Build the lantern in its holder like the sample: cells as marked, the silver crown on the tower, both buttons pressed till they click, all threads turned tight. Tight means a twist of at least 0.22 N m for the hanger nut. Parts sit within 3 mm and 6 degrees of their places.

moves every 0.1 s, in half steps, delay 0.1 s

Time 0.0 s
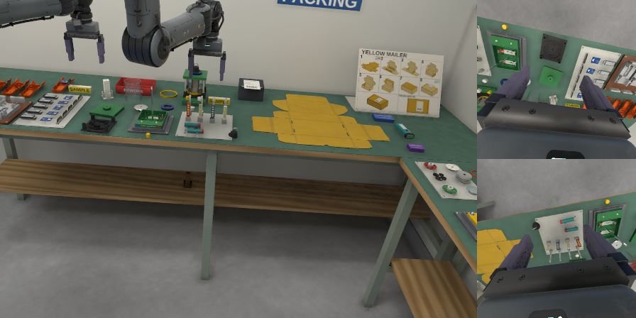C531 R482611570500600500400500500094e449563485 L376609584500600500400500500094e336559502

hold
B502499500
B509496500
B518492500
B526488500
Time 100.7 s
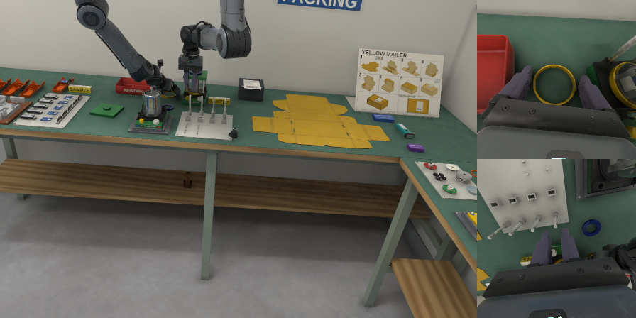C531 R462644629500600500400500500022e503573551 L433671683521560577597500474087e382570601

hold
hold
hold
hold
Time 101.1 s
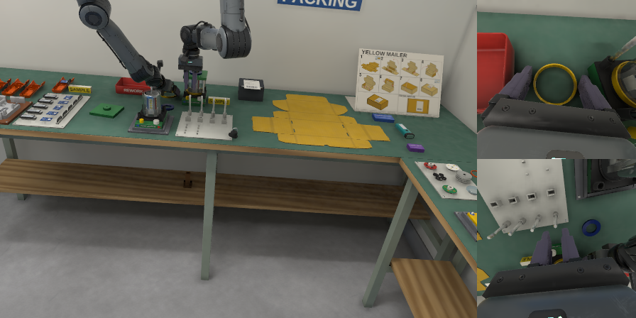C531 R462644629500600500400500500022e503573551 L433671683521560577597500474080e382570601

L500500500
L499498498498502501500
L500484487496506501500
L499470477495510504493
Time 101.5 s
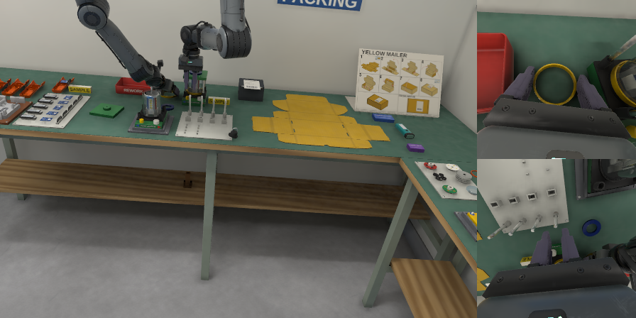C531 R463644629500600500400500500022e502573551 L433670682522561576596500472079e376571601

L498462465494516506504
L500456446490526507500
L498454425488536508500
L497450409487542506500
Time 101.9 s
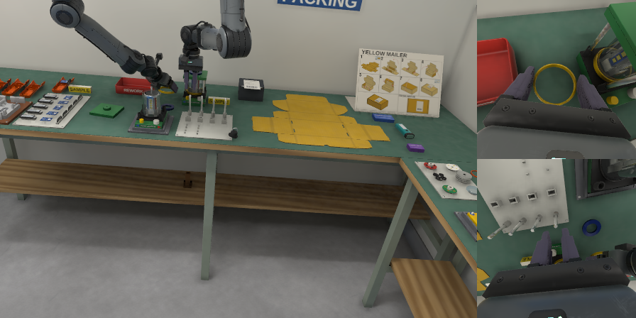C531 R462644629500600500400500500022e502573551 L432660670531568566589503455079e351569601

L498444398487548506500
L499438394489554504500
L498436392490554501500
L498438392493554496500
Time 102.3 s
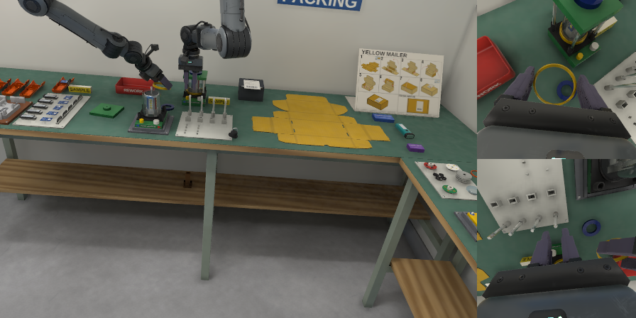C531 R462644629500600500400500500022e502573551 L431647647550574544565501424079e328560602

L500436391496554493500
L498436392499554490500
L498436392502554487500
L498438392503552482500
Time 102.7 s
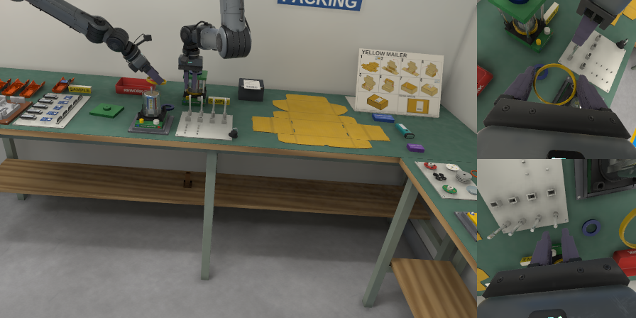C531 R462644629500600500400500500022e502573551 L430632623568571520529498404079e314550602

L498444390504550480500
L499476415505538482500
L501520454502522487500
L502530480502510493500
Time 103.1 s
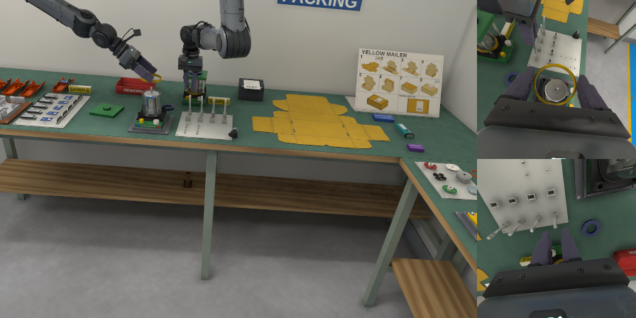C531 R462644629500600500400500500022e502573551 L430628605579561501501499400079e309546600

L501516496
hold
hold
L501502502499500502500
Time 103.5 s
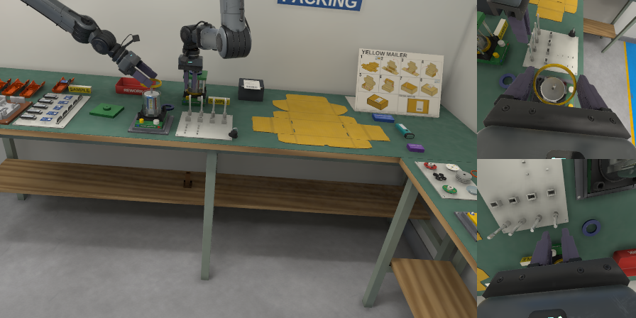C531 R462644629500600500400500500022e502573551 L430630604580561500500500400079e310547600

L504516499500500515500
L506530500500500527500
L506530498499500525500
L502524501501500518500
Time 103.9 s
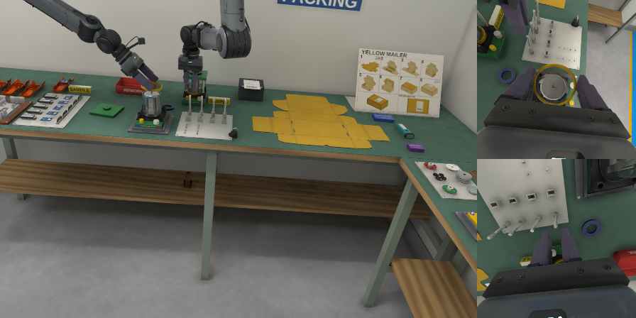C531 R463644629500600500400500500022e503573551 L431635604570572500500500400079e314550602

L498520501500500508500
L498516499500500500500
L498510499499500490500
L498508499499500484500
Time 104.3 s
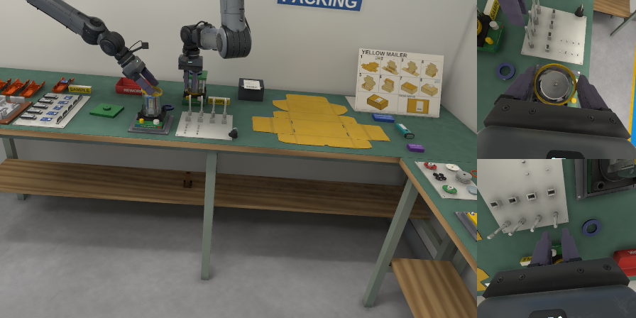C531 R462644629500600500400500500022e503573551 L430638604569572500500500400079e315551602

L498506501501500483500
L498508501501500483500
L498512499500500485500
L498514501501500489500
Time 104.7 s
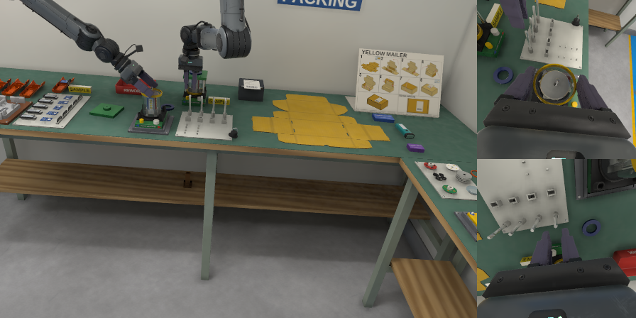C531 R462644629500600500400500500022e502573551 L430640604578563500500500400079e314552599

L498508501500500494500
L500502500
hold
hold
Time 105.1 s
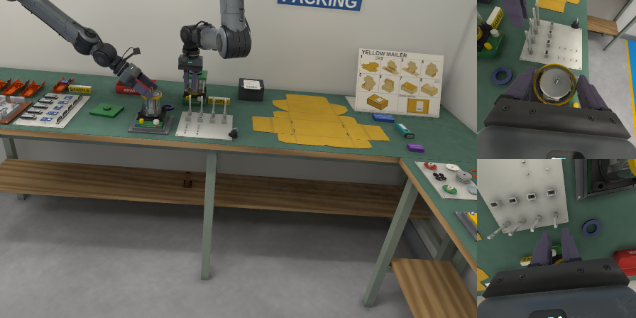C531 R462644629500600500400500500022e502573551 L430642604580561500500500400079e315552599

R500526500 L500528500
R500550500e528502529 L500556500
R504550499e528502531 L502568499
R502540499 L500566500
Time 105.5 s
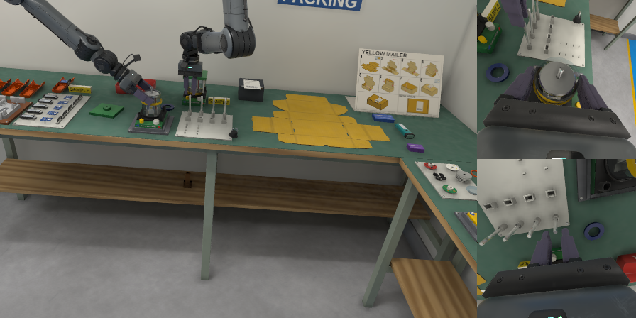C531 R463652629500600500400500500022e507574556 L430652604580560500500500400079e320557598

R499524498 L498552499
R498508501500500500478 L498536501500500500510
R498500501 L498518501500500500507
L500504500
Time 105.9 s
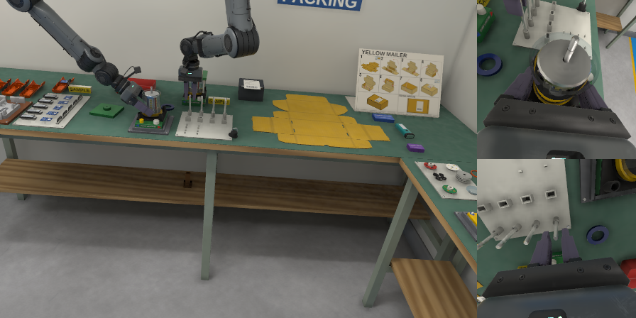C531 R462655629500600500400500500022e508574558 L430660604580560500500500400079e325560598

hold
hold
hold
L496498499
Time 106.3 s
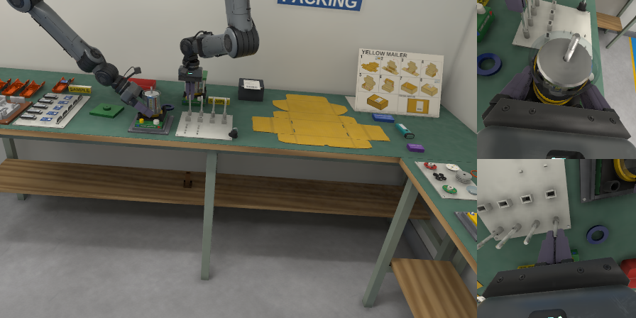C531 R462655629500600500400500500007e508574558 L430660604580560500500500400086e325560598

L475480499
L450458501501500502500
L430440503499500504500
L422440505500500513464
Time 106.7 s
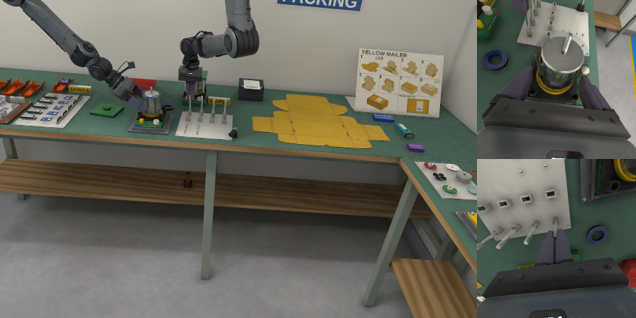C531 R462655629500600500400500500007e508574558 L420652604579562500500500400086e314552597

L418478519499500544500
R500494500 L418518531496498576500
R498468501 L422530538491486586500
R486442496 L419528535488468585500
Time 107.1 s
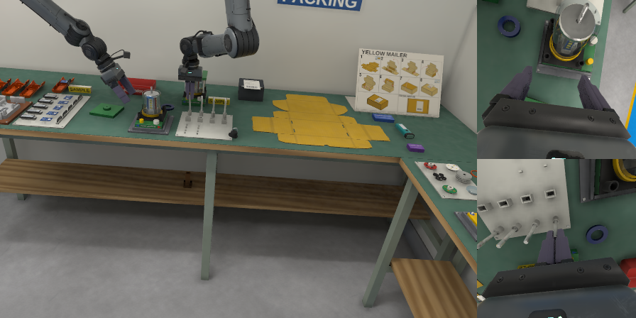C531 R462652629500600500400500500007e507574556 L401652609541591500506497400074e309545603

R445448485 L426522533487444573500
R403466477 L438516531490422555500
R383476473 L444516530493408531500
R382478471 L446518529495400512500
